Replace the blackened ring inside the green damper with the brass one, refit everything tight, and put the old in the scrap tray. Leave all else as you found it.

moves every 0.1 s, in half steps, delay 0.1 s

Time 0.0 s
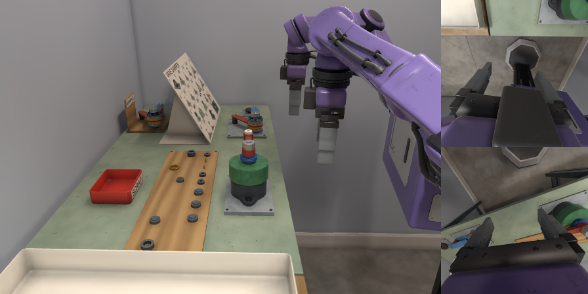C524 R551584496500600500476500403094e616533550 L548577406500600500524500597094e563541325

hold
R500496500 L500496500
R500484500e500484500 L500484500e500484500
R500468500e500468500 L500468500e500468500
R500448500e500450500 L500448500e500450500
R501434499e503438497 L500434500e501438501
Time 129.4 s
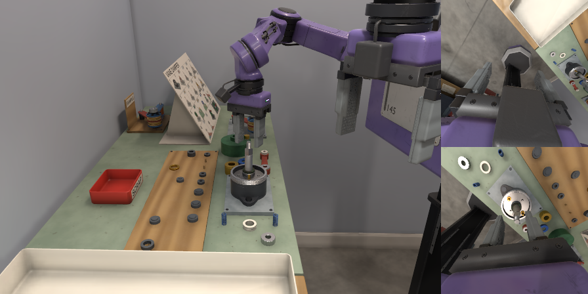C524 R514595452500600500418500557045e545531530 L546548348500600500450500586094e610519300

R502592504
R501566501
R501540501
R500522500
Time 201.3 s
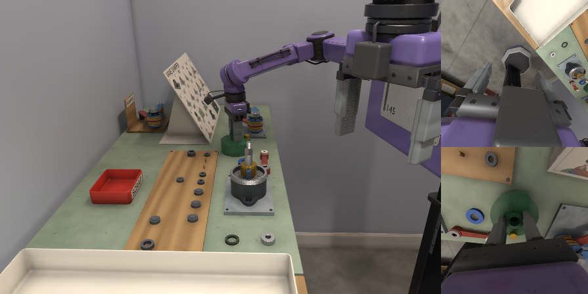C524 R508617526500600500473500596037e584548559 L546548348500600499450501586094e610519300

R507366432500464500500
R509356406501450501500
R510356388501440501500
R511362375500432500500e433472475
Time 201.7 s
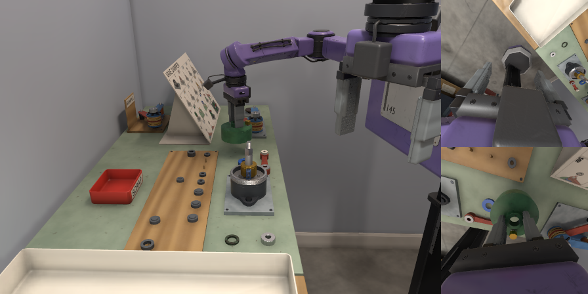C524 R509599516500600500457500590037e581545558 L546548348500600499450501586094e610519300

R513372364500426500500
R515388354500422500500
R516414344499416501500
R517440337499412501500
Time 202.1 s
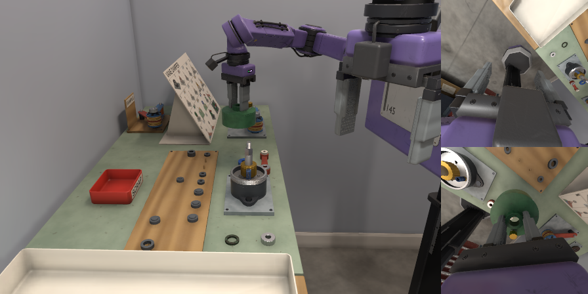C524 R510580496500600501426500567037e568540552 L546548348500600499450501586094e610519300

R517468334500410500500
R518486335500410500500e402482415
R517500345500418500500
R516510364499426499500
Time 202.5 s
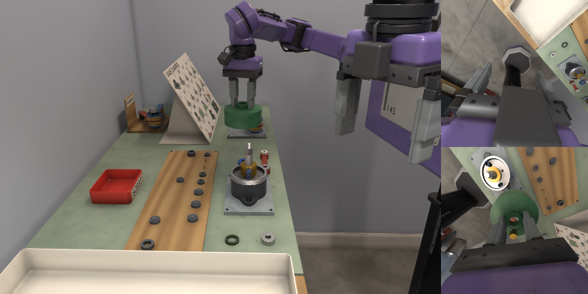C524 R512575475500600501405500533037e557536544 L546548348500600499450501586094e610519300

R513510394499442499500
R509506423497458500500
R506500453499474501500
hold
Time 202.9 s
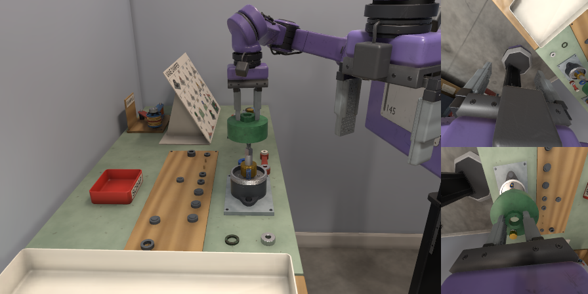C524 R514577455500600500400500497037e545537531 L546548347500600499450500586094e610519300

R503496489500494500500
hold
hold
hold
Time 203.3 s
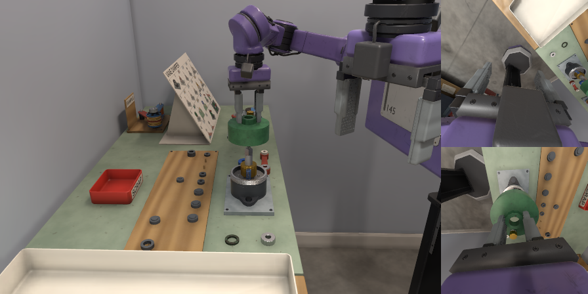C524 R514577453500600500400500493037e544536530 L546548348500600499450500586094e610519300

hold
R501504501
R501512501
R503532503
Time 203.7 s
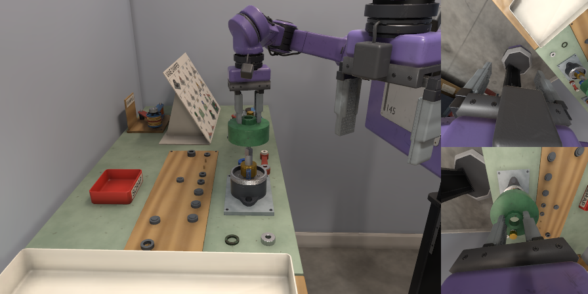C524 R514578453500600500400500493037e544537530 L546548348500600499450500586094e610519300

R503548500
R501562501
R503572500e499542504
R501576501e499550504
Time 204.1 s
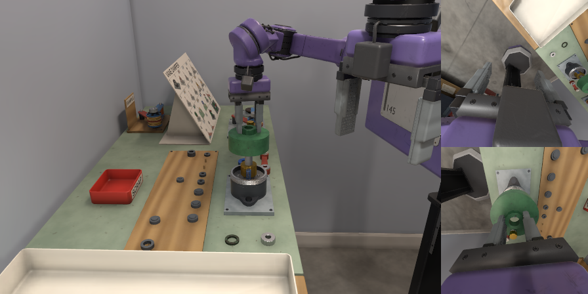C524 R514587453500600500400500493037e544541531 L546548348500600500450500586094e610519300

R503576500e500548506
R501568501
R503560500
R503546500
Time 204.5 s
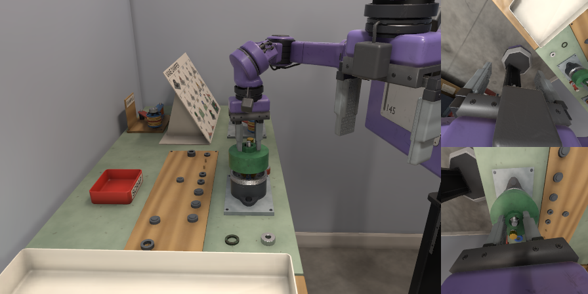C524 R514598453500600500400500493037e544548531 L546548348500600499450500586094e610519300

R501532499
R500518500
R500506500500504500500
R501500501500530500500
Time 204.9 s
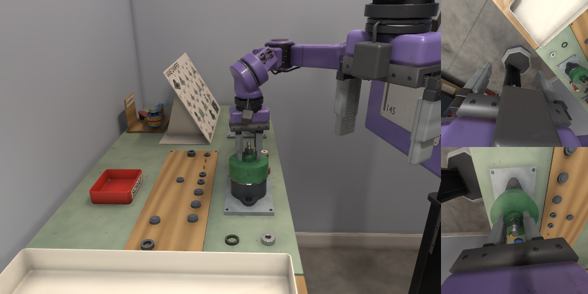C524 R514602453500600500400500493037e544550531 L546548348500600499450500586094e610519300

R501500501500562500500
R501500501500602500500e500482500
R501500501500632500500
R501500501500652500500
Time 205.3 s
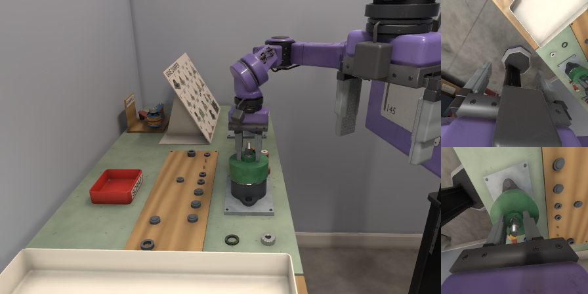C524 R514602453500600500406500534037e544548531 L546548347500600500450500586094e610519300

R501500501500662500500e501472501
R501500501500664500500
R501500501500666500500
R501500501500666500500e501464496
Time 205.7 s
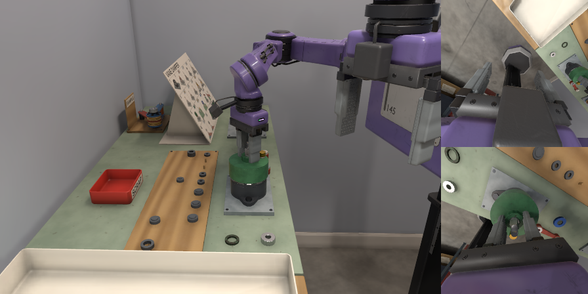C524 R514602453500600500464500593037e544543531 L546548347500600500450500586094e610519300

R503500500500666500500
R503500500500666500500e501470496
R503500500500666500500
R503500500500666500500
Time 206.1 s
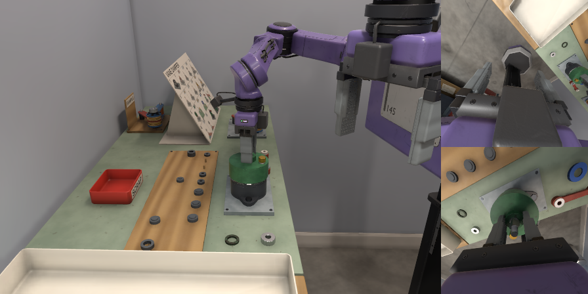C524 R514603453500600500548500587037e545537531 L546548348500600499450500586094e610519300

R503500500500666500500e501466490
R503500500500666500500
R503500500500666500500
R501500499500666500500e503464489
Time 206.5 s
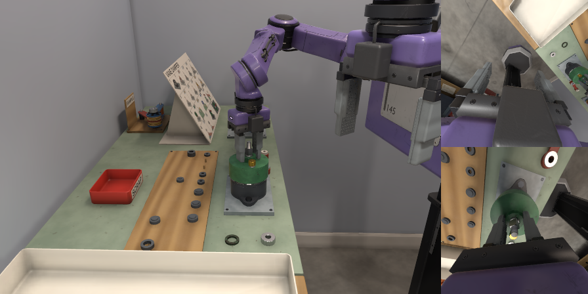C524 R514603453500600500596500529037e545533530 L546548348500600499450500586094e610519300

R501500499500666500500
R500500500500666500500
R500500500500666500500e505458486
R500500500500666500500
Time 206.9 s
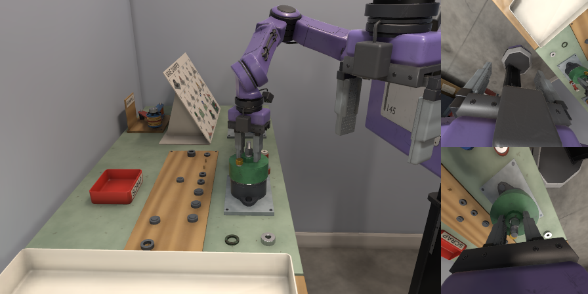C524 R514603453500600500584500446037e546527528 L546548348500600499450500586094e610519300

R500500500500666500500e507460481
R500500500500666500500
R500500500500666500500e509454476
R500500500500666500500
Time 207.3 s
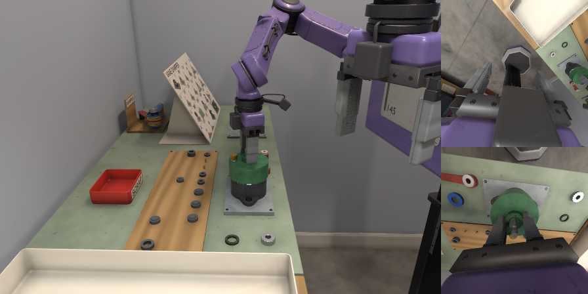C524 R514603453500600500501500400037e547518524 L546548348500600499450500586094e610519300

R500500500500664500500e511450471
R501500501500648500500
R501500501500624500500
R501500501500582500500
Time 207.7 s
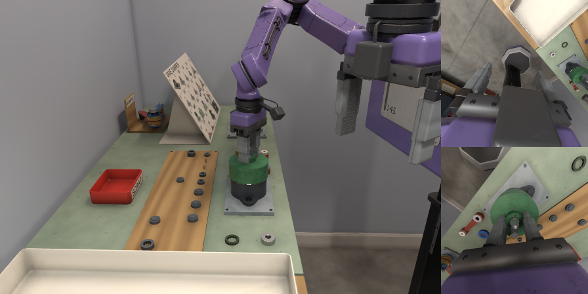C524 R514603453500600500434500425037e548512521 L546548347500600499450500586094e610519300

hold
R501500501500518500500
hold
hold
